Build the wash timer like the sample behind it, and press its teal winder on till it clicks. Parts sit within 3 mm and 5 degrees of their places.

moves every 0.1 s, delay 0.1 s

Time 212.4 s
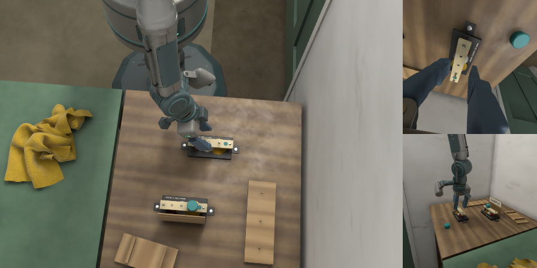C570 R505812365532595499502500600040e478662397

R488499514500495517500
R489500514500496516504
R489500514499496516500
R489500513499495516500
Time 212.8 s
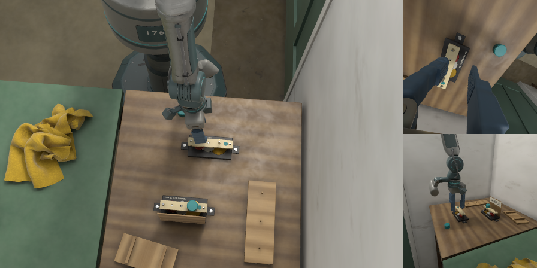C570 R501812371509600501495500600044e485658403

R489500513499495516500
R487501514499495518500
R486500515498495519503
R486500515497494520500
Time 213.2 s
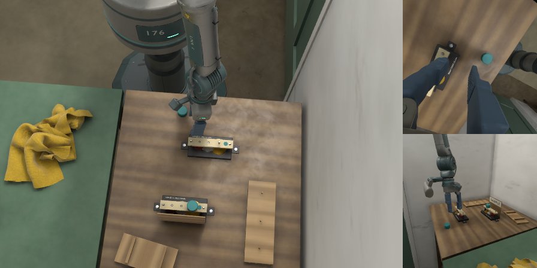C570 R496812376484599499488499599047e493658406

R486501515497494519500
R487502515496495519500
R487502515496495519500
R487502515496494519500
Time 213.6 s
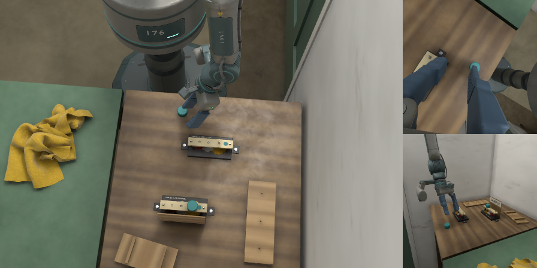C570 R491812382458591491479500598047e504661408

R487504515496494519503
R487506514495495518500
R489508513495495516500
R491510510496496513500
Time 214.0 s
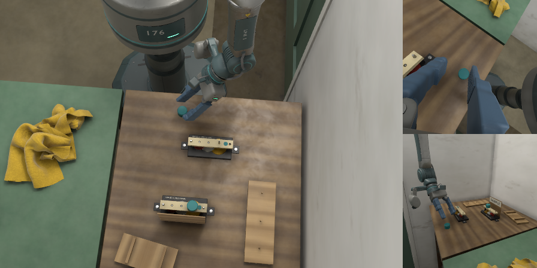C570 R486813388437576481472500596050e517669410

R494511507497498508500
R497507503499499504500
hold
hold
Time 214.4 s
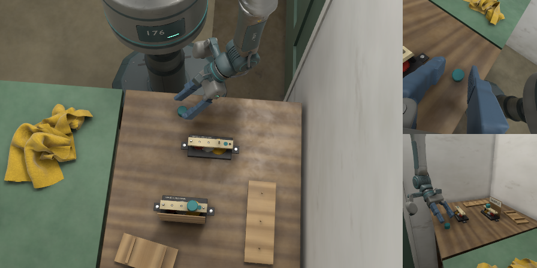C570 R484817390430568477468500595050e526678409

hold
R496505499500500499497
R493511497500500499494
R492516496
R494517496500500500496
